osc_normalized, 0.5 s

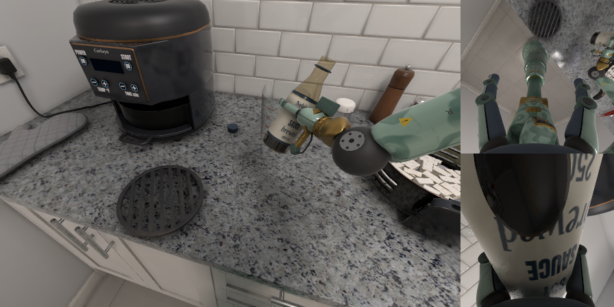R 365 -320 1084, 98 -16 -10, 19 86 47, 21, tips 0 -21 94, 0 11 93. L 303 -3 1357, 0 0 -100, 0 -100 0, 83, tips 0 50 96, 0 -49 97. Camera 103 -42 1282, 65 -36 -67, -48 -88 0

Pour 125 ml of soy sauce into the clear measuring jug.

[0.398, 0.110, 0.036, 0.698, -0.046, 0.073, 0.86, 0.000, 0.000, 0.000, 0.000, 0.000, 0.000, 0.000, 0.000, 0.000, 0.000, 0.000, 0.000, -1.00, 0.000, 0.000, 0.000, 0.000, 0.000, 0.000]
